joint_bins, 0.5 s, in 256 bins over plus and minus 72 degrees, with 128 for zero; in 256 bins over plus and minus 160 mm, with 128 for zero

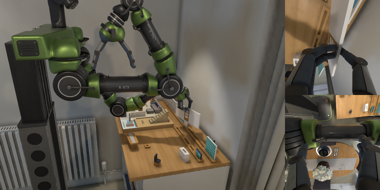R joints 5 81 131 3 108 -3, 243 -240 1440, 0 0 -100, 100 0 0, 126, tips 0 -75 146, 12 74 147, -12 74 147. L joints -15 31 93 -24 -73 -148, 726 107 1037, 29 -2 -96, 91 33 27, 2, tips 0 21 147, 12 2 135, -12 2 135. Torso joints 635. Base. Camera 169 -1037 1636, 21 90 -37, 97 -23 1

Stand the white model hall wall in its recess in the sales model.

128 128 128 128 128 128 255 128 128 128 128 128 128 128 128 128 134 121 149 91 94 150 0 128 131 129 128 128 130 128 128 130 128 128 128 128
